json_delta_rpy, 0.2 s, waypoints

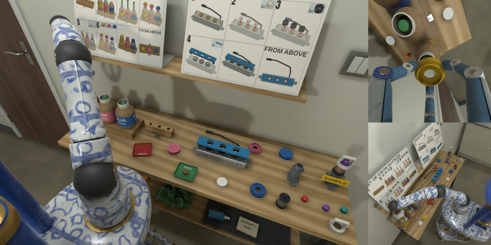R 464 406 230, 1 0 -100, -49 87 -1, 50, tips 0 -33 146, 30 17 146, -27 16 146. Base. Camera -171 -342 747, 70 27 -66, 36 -93 0

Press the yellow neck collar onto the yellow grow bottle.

{"arm": {"position": {"x": 0.2, "y": 0.0, "z": 0.5}, "rotation": {"roll": 0.4, "pitch": -0.2, "yaw": 0.2}, "grip": 0.25, "thumb": {"thumb_x": 0.0, "thumb_y": 30.7, "thumb_z": -14.3}, "index": {"index_x": -36.9, "index_y": -23.0, "index_z": -23.0}, "middle": {"middle_x": 33.9, "middle_y": -20.3, "middle_z": -20.0}}}
